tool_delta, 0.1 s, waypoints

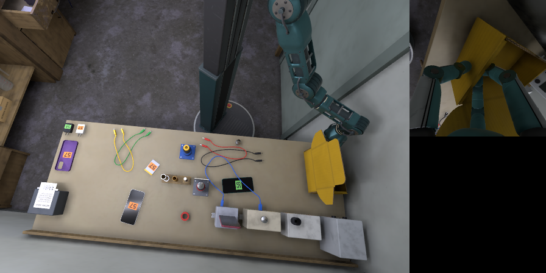R 628 1002 240, -3 87 -48, -6 -49 -87, 8, tips 0 -21 152, 6 4 153, -8 4 152. Base. Camera 1072, 1 95 30, 100 -1 0

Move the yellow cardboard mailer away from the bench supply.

R500507487500500500492t500506498i491495495m507496495 B500500500
